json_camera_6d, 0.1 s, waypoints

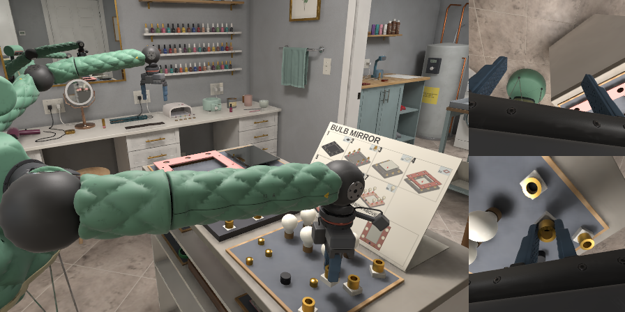R 208 247 717, 2 94 35, -2 35 -94, 24. L -401 -294 1684, 1 94 35, 94 11 -32, 110. Base. Camera 552, -2 -94 -35
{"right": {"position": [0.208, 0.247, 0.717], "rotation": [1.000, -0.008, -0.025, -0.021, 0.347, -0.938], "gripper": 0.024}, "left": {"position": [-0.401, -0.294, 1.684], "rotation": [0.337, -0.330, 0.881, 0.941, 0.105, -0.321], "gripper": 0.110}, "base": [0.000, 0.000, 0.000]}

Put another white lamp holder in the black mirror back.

{"right": {"position": [0.197, 0.199, 0.731], "rotation": [1.000, -0.005, -0.021, -0.018, 0.346, -0.938], "gripper": 0.015}, "left": {"position": [-0.401, -0.293, 1.685], "rotation": [0.337, -0.331, 0.881, 0.941, 0.104, -0.321], "gripper": 0.110}, "base": [0.000, 0.001, 0.001]}
